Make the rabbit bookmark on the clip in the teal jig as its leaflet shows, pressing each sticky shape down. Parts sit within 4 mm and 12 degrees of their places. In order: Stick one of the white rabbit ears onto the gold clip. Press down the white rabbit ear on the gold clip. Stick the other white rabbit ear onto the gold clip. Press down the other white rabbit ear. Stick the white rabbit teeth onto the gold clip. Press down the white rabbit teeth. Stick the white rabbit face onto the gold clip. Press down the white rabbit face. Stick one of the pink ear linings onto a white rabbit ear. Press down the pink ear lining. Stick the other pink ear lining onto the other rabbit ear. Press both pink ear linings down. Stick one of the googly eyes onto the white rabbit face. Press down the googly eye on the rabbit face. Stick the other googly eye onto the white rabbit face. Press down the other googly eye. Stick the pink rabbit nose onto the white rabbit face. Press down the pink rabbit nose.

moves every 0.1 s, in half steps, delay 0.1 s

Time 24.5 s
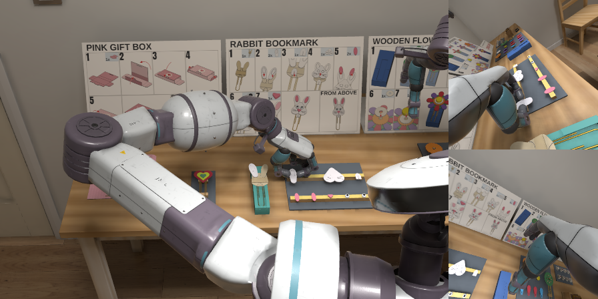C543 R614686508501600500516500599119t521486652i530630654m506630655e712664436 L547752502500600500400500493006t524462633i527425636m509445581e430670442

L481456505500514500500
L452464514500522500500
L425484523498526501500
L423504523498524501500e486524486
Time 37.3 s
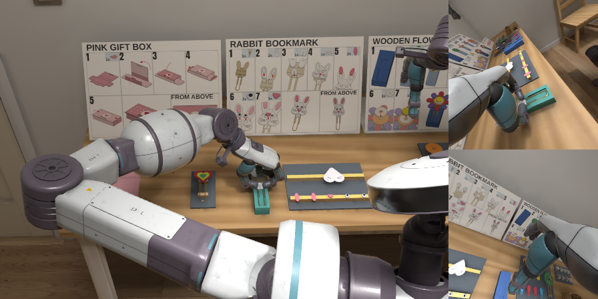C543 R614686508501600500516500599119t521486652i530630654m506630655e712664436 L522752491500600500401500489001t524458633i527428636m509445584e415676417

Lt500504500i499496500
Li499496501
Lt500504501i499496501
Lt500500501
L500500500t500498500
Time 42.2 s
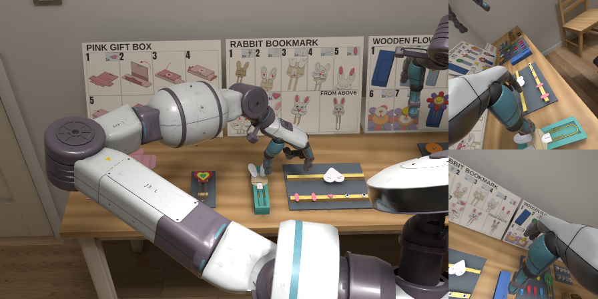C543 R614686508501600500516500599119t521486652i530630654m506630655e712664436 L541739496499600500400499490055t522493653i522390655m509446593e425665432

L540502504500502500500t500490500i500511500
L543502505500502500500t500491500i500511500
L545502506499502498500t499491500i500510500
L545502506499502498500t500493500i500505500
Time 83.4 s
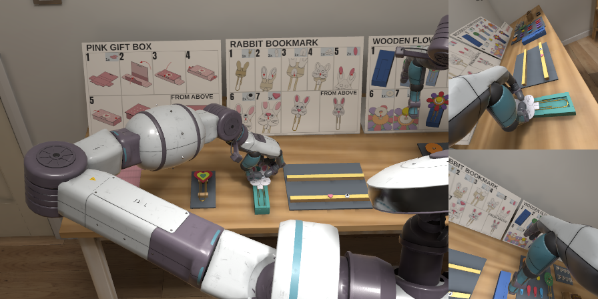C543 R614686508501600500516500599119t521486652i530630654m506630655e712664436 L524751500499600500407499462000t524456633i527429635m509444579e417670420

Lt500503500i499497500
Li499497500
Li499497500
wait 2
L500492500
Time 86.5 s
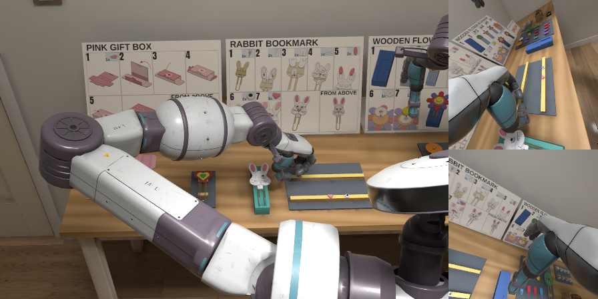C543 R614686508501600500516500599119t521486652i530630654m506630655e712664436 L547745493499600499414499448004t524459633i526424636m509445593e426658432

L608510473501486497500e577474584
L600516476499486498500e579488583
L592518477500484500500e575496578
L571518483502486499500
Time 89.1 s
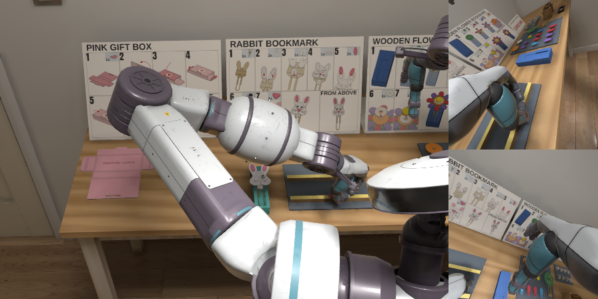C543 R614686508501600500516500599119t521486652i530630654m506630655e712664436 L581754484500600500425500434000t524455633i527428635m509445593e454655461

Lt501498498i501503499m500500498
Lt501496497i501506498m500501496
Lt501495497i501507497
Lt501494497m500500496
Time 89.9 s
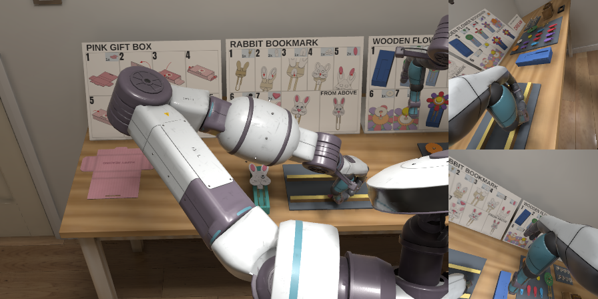C543 R614686508501600500516500599119t521486652i530630654m506630655e712664436 L581754483500600500425500434000t524455633i527428635m509446585e454655461

Lm500500496
L499502498
L499500498m500499497
L499498498
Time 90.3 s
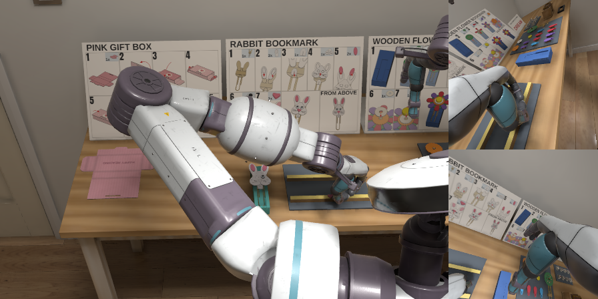C543 R614686508501600500516500599119t521486652i530630654m506630655e712664436 L581754483500600500425500434000t524455633i527428635m509446581e454655461

L500494500t500495498i501505498m500499498
L500488500t500497499i501503499
L498482501t500498499m500500501
L486474503i500503499
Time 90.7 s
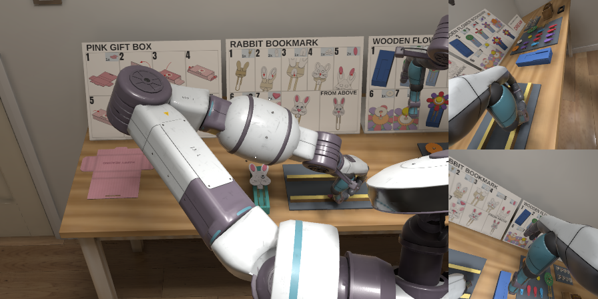C543 R614686508501600500516500599119t521486652i530630654m506630655e712664436 L581753483500600500425500434000t524455633i527429635m509444579e454654461

L471470509500498500500m500500502
L446468515500496500500t500497499e449492451
L422474519500494500500e427504434
L404480524498494501500e418514422
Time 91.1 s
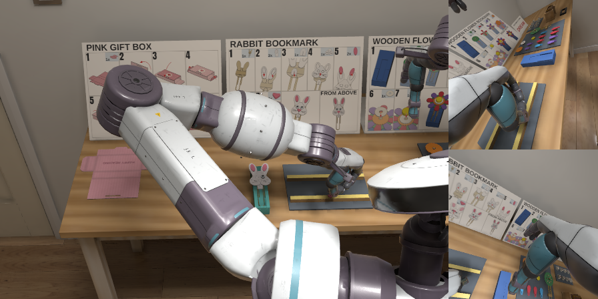C543 R615686508501600500516500599119t521486652i530630654m506630655e712664436 L575747485500600500426500433000t524455633i527429635m509445580e448652455

L399486526498494501500
L397492527i501504498
L399496526501496502500t501496498i501505498
L399498526501494502500t501495498m500500499
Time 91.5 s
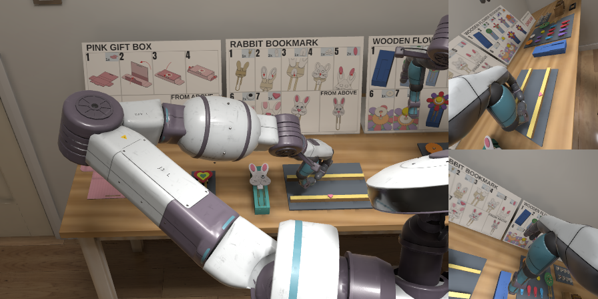C543 R614686508501600500516500599119t521486652i530630654m506630655e712664436 L555744490501600500429500430000t524455633i527429635m509445581e431656438

L399502526501494502500t501494497i501506497e441554420
L401506527500494500500t501493497m500500498e446562422
L409508525498494501500i501507497
L428508519
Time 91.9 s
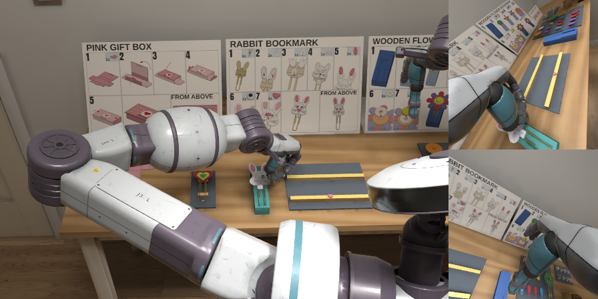C543 R614686508501600500516500599119t521486652i530630654m506630655e712664436 L534744495501600500431501428000t524455633i527429635m509444579e418666420

L451508512501496502500i501507496
L473508508
L487506505t500495497i501505497
Lt500496498i501503498
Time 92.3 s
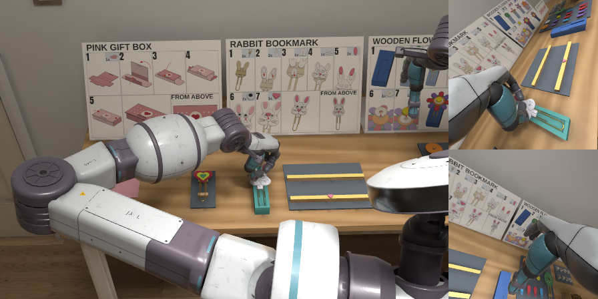C543 R614686508501600500516500599119t521486652i530630654m506630655e712664436 L523746498501600500433500426000t524455634i527429636m509445579e413673412

Lm500500501
Lm500500502
hold
hold
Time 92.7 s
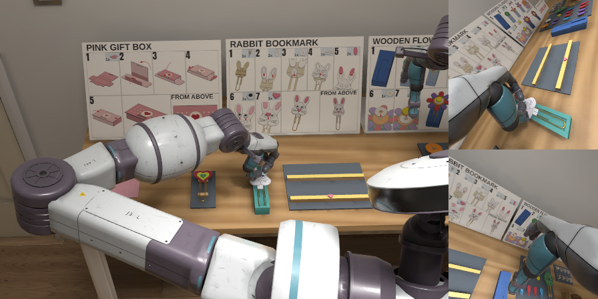C543 R614686508501600500516500599119t521486652i530630654m506630655e712664436 L522746498500600500433500425000t524455634i527429635m509445580e413673412

L493506503
L485514506
L482520505
L486520503
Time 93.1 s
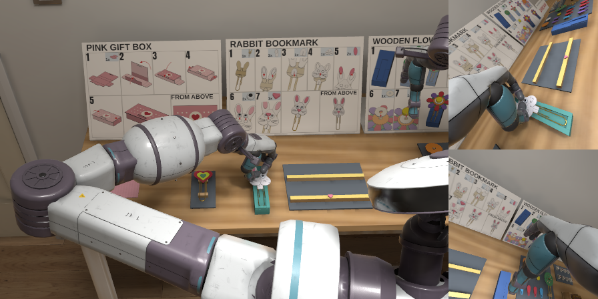C543 R614686508501600500516500599119t521486652i530630654m506630655e712664436 L521748499500600500433500426000t524455634i528429635m509445580e413674411

L493518503
L497512503t500497499i500502499m500500501
Lt500499499i500501500
L500508500t500500499i500499501m500500499
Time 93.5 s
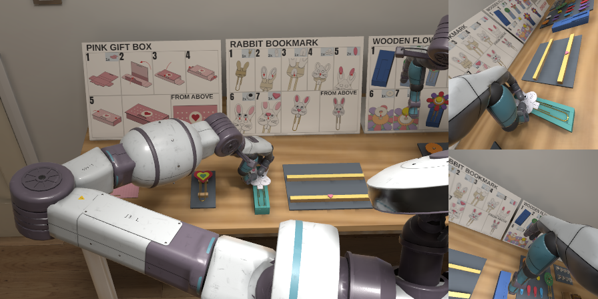C543 R614686508501600500516500599119t521486652i530630654m506630655e712664436 L519750499500600500433500426000t524456634i528430634m509445581e413675411

Lm500500499
Lt500501500i500498501
Lt500501500i499497501
Lt500503500i499495502
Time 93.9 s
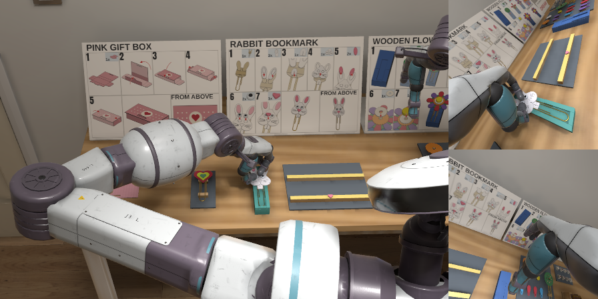C543 R614686508501600500516500599119t521486652i530630654m506630655e712664436 L519751500500600500433501425000t524457633i528430634m509445580e413675411

Lt500502500i499494502
L500504500i499494503
L500494500i499495502
L499484498i500497502
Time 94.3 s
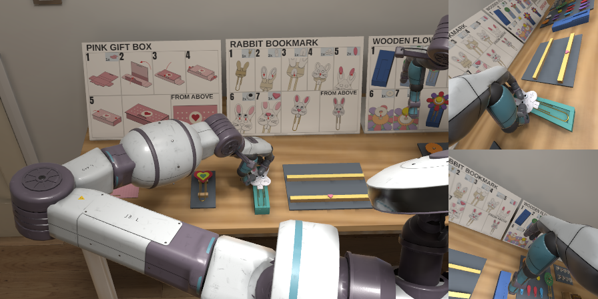C543 R614686508501600500516500599119t521486652i530630654m506630655e712664436 L519751500500600500433500425004t524459633i527425635m509445580e413675411

L493484492i500500501m500500502
L487492488i500502500m500501507
L485502489i500502499m500500507
L491506493m500500507
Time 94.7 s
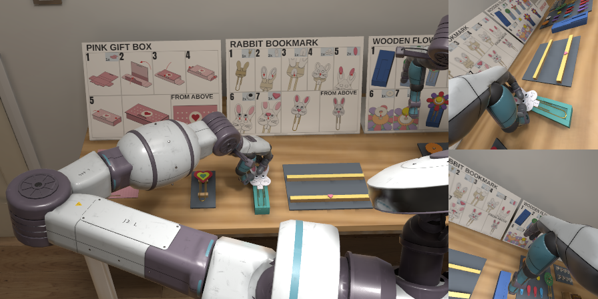C543 R615686508501600500516500599119t521486652i530630654m506630655e712664436 L517749498500600500433500425004t524459633i527424636m509445585e411677408

L497508497m500500506
L500510500
L500508500
hold
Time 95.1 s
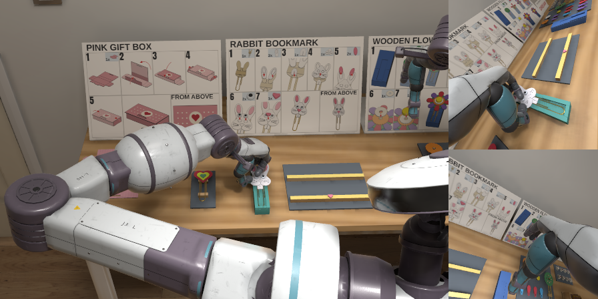C543 R615686508501600500516500599119t521486652i530630654m506630655e712664436 L517750497500600500433500426003t524459633i527425635m509445592e411679406

hold
hold
hold
L512490498498510501500t500502500i499497501m500500501
L529476493498520501500i499496501
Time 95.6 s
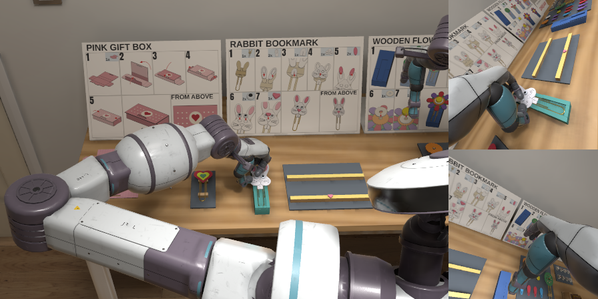C543 R614686508501600500516500599119t521486652i530630654m506630655e712664436 L517750497500600500433500426003t524459633i527425635m509445592e411679406

L562468489500532500500
L590474483500538500500i500499500e536442572
L609486477500540500500
L615496475500540500500
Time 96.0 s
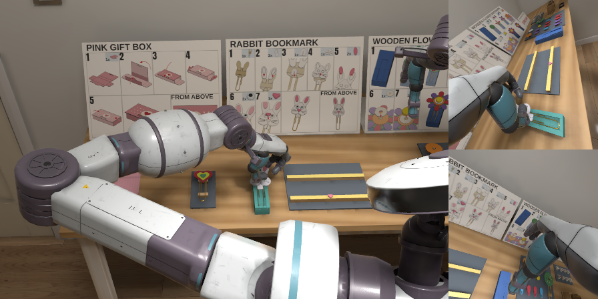C543 R614686508501600500516500599119t521486652i530630654m506630655e712664436 L530745494500600500418500443007t524461633i526422636m509445593e415670415

L617504476500540500500
L617508474499542498500
L613516476499542498500e579468598
L604518479499540498500e576488591
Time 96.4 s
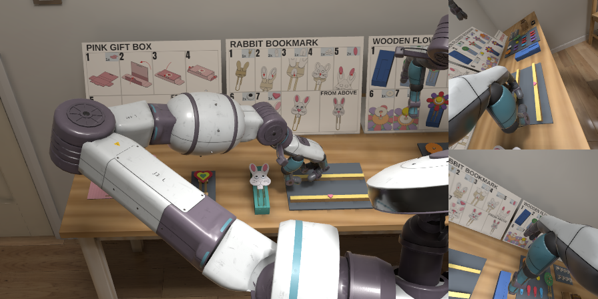C543 R614686508501600500516500599119t521486652i530630654m506630655e712664436 L554746489499600500405499469007t524461633i526422636m509445593e429657436

L581522482499534496500e564498572
L557520487499526496500e543510550
L528514494501514497500e523510526
hold
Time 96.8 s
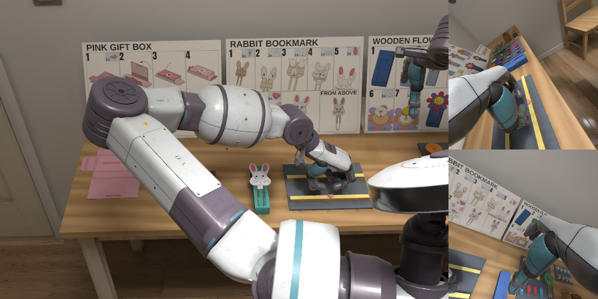C543 R615686508501600500516500599119t521486652i530630654m506630655e712664436 L569750486499600500400499490007t524461633i526422636m509445593e442655451

L500500500
L500498500499500498500
hold
hold
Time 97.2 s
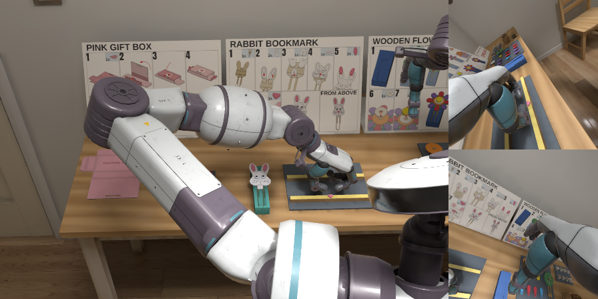C543 R614686508501600500516500599119t521486652i530630654m506630655e712664436 L570750486500600500400500491007t524461633i526422636m509445593e443655452

hold
hold
L500508494
L500514489
L501518487
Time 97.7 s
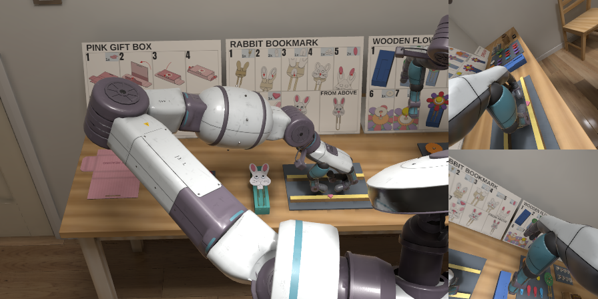C543 R614686508501600500516500599119t521486652i530630654m506630655e712664436 L570751485500600500400500491007t524461633i526422636m509445593e443656452

L501518491
L500516496
L499512498
L500506500i500501500
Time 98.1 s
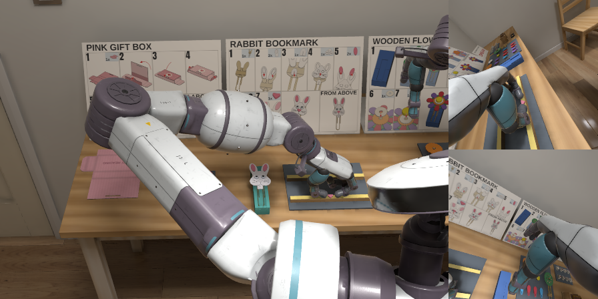C543 R614686508501600500516500599119t521486652i530630654m506630655e712664436 L570754484500600500400500491007t524461633i526422635m509445593e444656453

hold
Lt500498500
Lt500495500i500504501
hold
Lt500496500i500504501
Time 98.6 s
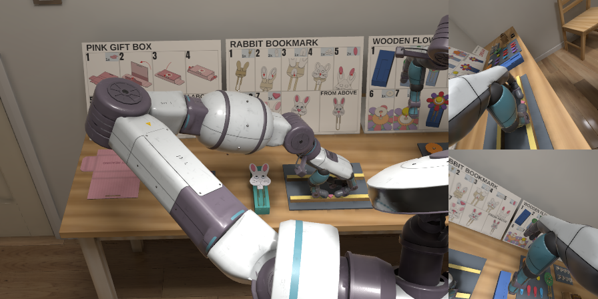C543 R614686508501600500516500599119t521486652i530630654m506630655e712664436 L570754484500600500400500491002t524458633i527424635m509445593e444656453

Lt500501500i500505501
Lt501502500
Lt501501500i500501500
Lt501497499i501502499m500500499
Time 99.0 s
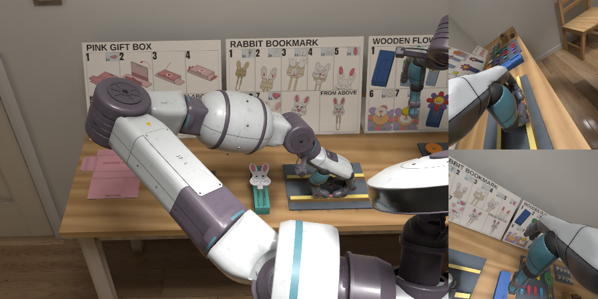C543 R615686508501600500516500599119t521486652i530630654m506630655e712664436 L570754484500600500400500491001t524458634i527428636m509445593e444656453

Lt501494497i501504497m500501496
Lt501493497i501506497
Lm500500496
Lm500500496
Lm500500496
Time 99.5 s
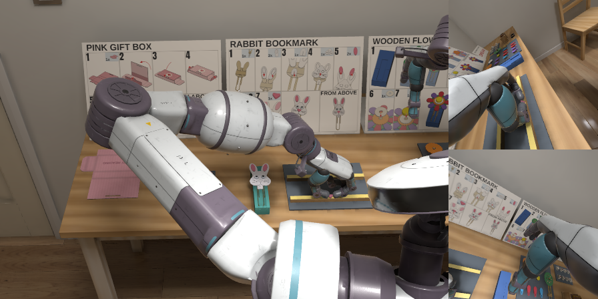C543 R614686508501600500516500599119t521486652i530630654m506630655e712664436 L570754484500600500400500491000t524457633i527428635m509446589e444656453

Lm500500496
Lm500500496
hold
L497502499m500500496
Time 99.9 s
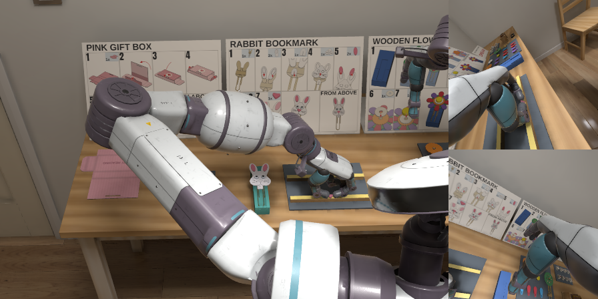C543 R614686508501600500516500599119t521486652i530630654m506630655e712664436 L570754484500600500400500491000t524457633i527428635m509446583e444656453

L497500499
L498498501
L500494500t500494498i501506498m500498498
L500488500t500497499i501504499
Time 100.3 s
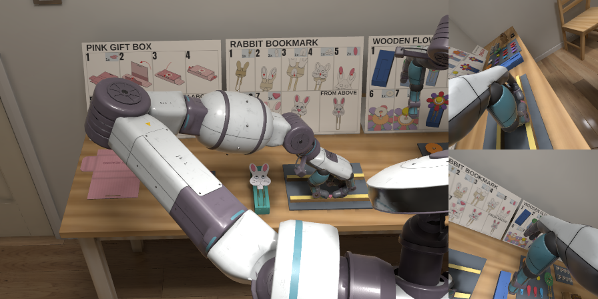C543 R614686508501600500516500599119t521486652i530630654m506630655e712664436 L570754484500600500400500491000t524457633i527428635m509446580e443656453

L500482500i500503499m500499500
L491474504m500501502
L477468507
L449468513500498500500m500500502
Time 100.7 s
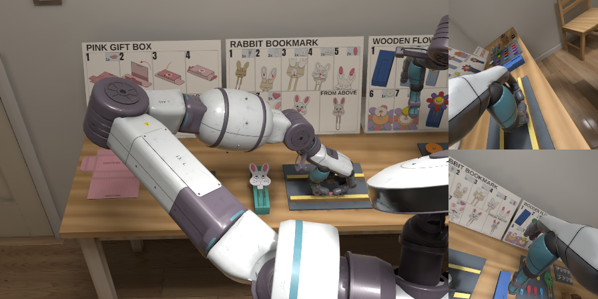C543 R615686508501600500516500599119t521486652i530630654m506630655e712664436 L569751484500600500400500491000t524457634i527428636m509444579e442655451

L428472519
L411480524498496501500i501503498m500500501
L403488527t501496498i501504498
L401496527501498502500t501495498m500500499
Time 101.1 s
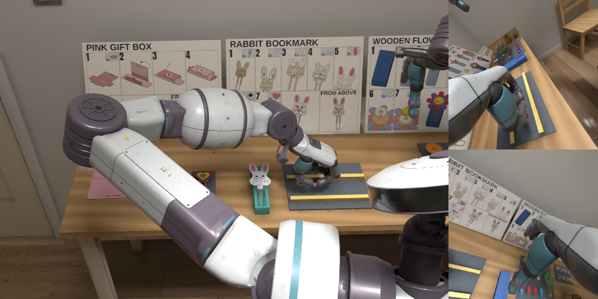C543 R614686508501600500516500599119t521486652i530630654m506630655e712664436 L556745487500600500401500490000t524457634i527428636m509445581e432659440

L401500527501498502500i501505497m500500498
L407504525499496503500t501494497i501506497
L415508524t501493497
L433510520m500499499
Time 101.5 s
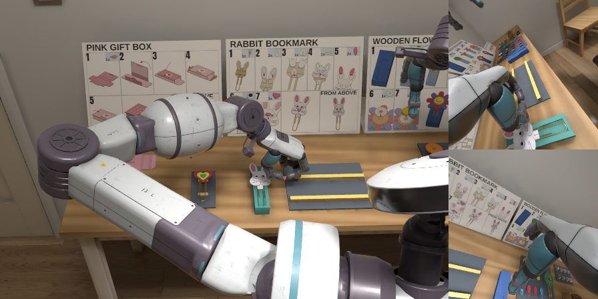C543 R614686508501600500516500599119t521486652i530630654m506630655e712664436 L536744493500600500401500488000t524457634i527428635m509445580e421667427

L452510514501498502500
L473508508
L486506503t501496498i501504498
Lt500497498i500503498
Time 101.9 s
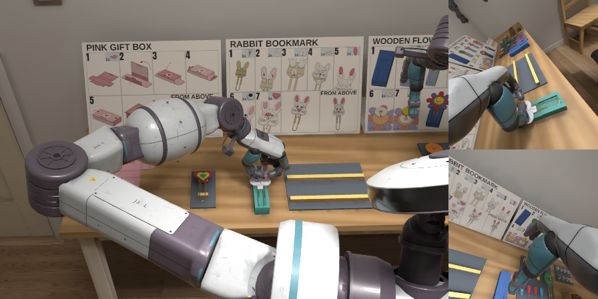C543 R614686508501600500516500599119t521486652i530630654m506630655e712664436 L525746495500600500401500486000t524457634i527428635m509444579e417671421

Lm500501501
Lt500497499m500501502
hold
hold
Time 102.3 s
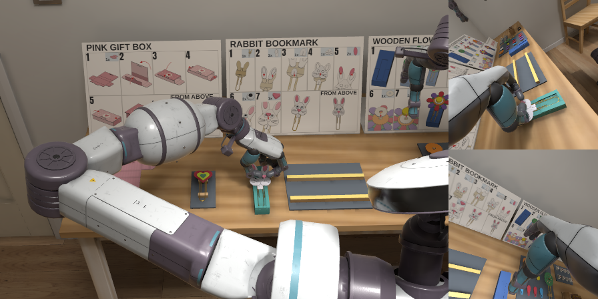C543 R614686508501600500516500599119t521486652i530630654m506630655e712664436 L525746496500600500401500486000t524457633i527428635m509445580e417671421

L494506502
L489514504
L487520505
L491520504
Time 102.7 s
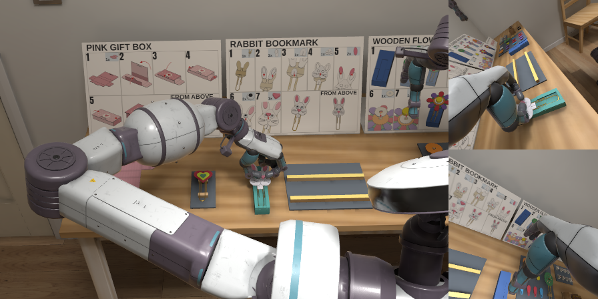C543 R614686508501600500516500599119t521486652i530630654m506630655e712664436 L524748496499600500401499486000t524457634i527428635m509445581e417672420

L496518501
L498512501t500498499i500502499m500500501
L500506500t500499500i500501500e497512499
Lt500501500i500499500m500500499e497508497
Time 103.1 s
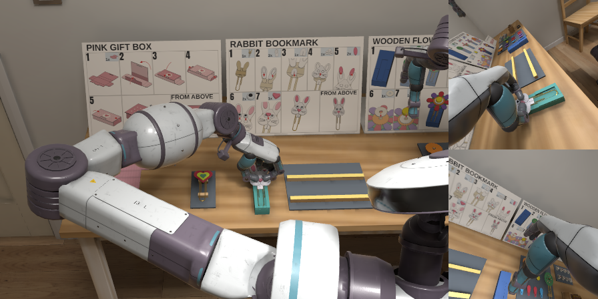C543 R614686508501600500516500599119t521486652i530630654m506630655e712664436 L523751496500600500401500486000t524457634i527428635m509445581e417672421

Lm500500499
Lt500502500i500498500
Lt500502500
Lt500504500i499496500
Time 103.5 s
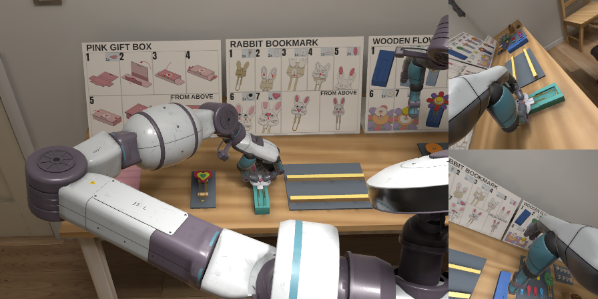C543 R614686508501600500516500599119t521486652i530630654m506630655e712664436 L523751496500600500401500486002t524458633i527427635m509445580e417673420

hold
Lt500503500i499496500
Li499498501
L500500500
L500492500
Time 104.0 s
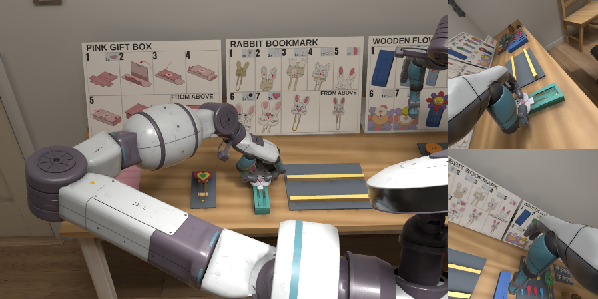C543 R614686508501600500516500599119t521486652i530630654m506630655e712664436 L523751496500600500401500486007t524462633i526424634m509445580e417673420

L498486501t500499500
L489486498m500500503
L477492496t500498500m500501507
L477500496i500501500m500500507
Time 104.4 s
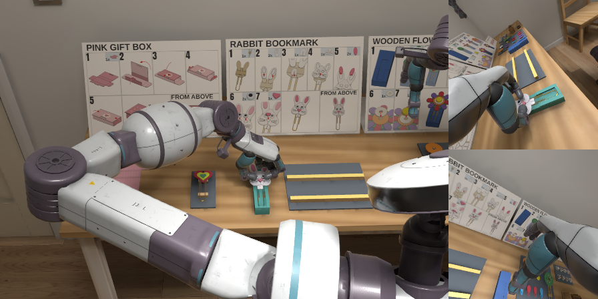C543 R615686508501600500516500599119t521486652i530630654m506630655e712664436 L522749496499600500401499486007t524461633i526423635m509445581e416673419

L485506499m500500507
L494510500m500500506
L498512501
hold
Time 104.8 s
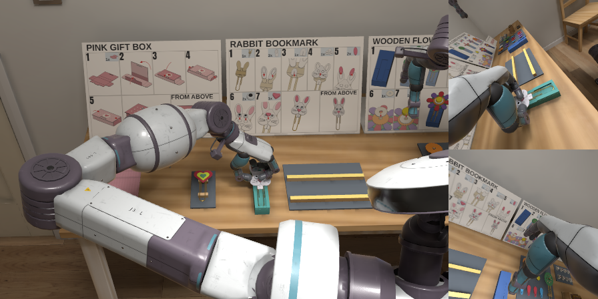C543 R614686508501600500516500599119t521486652i530630654m506630655e712664436 L518750496500600500401500486005t524460633i526424635m509446590e415675417

hold
Li500499501
hold
hold
L498482501i499498501
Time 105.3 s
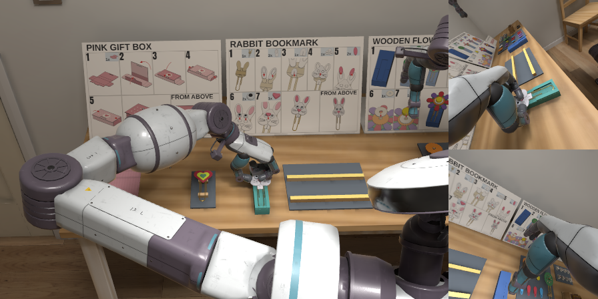C543 R614686508501600500516500599119t521486652i530630654m506630655e712664436 L518750496500600500401500486005t524460633i527424635m509446592e415675417

L496458501
L490424508i500499500
L481404512t500502500i500499500
L467396521t500505500i499496500
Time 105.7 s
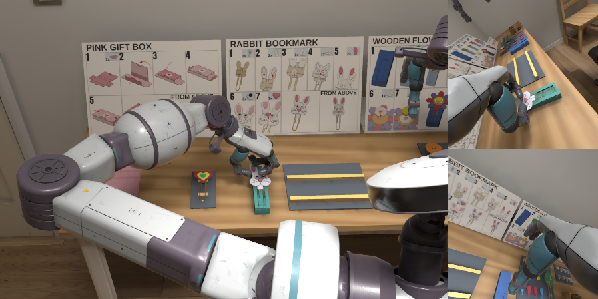C543 R614686508501600500516500599119t521486652i530630654m506630655e712664436 L517743496500600500401500486005t524460633i526422636m509446592e415674415

L461406526t500509500i499492500
L461428526t500511500i499490499
L469452520498500501500t501511500i499490500
L482476514t499511505i498490505
